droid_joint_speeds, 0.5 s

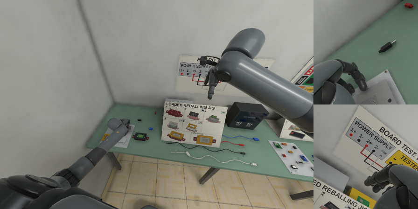R joints 71 52 -45 113 57 -97 66, 597 -88 475, 0 0 -100, 100 0 0, 96, tips 17 -13 122, 29 106 123, 6 107 125, -18 107 121. L joints 4 33 -14 81 12 -45 35, 568 417 14, 2 1 -100, -96 -28 -2, 28, tips 17 -16 109, 27 -76 110, 6 -44 66, -13 -42 59. Torso joints 739. Base. Camera 131 24 742, 72 22 -66, 29 -96 0

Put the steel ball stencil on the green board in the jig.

[0.00, 0.00, 0.00, 0.00, 0.00, 0.00, 0.00, 0.00, 0.000, 0.000, 0.000, 0.000, 0.000, 0.000, 0.000, 0.000, 0.000, 0.000, 0.000, 0.000, -0.08, 0.01, 0.02, 0.27, -0.04, -0.19, 0.05, 0.73, 0.000, 0.000, 0.000, 0.000, 0.000, 0.000, 0.000, 0.000, 0.000, 0.000, 0.000, 0.000, 0.000, 0.000, 0.000, 0.000]
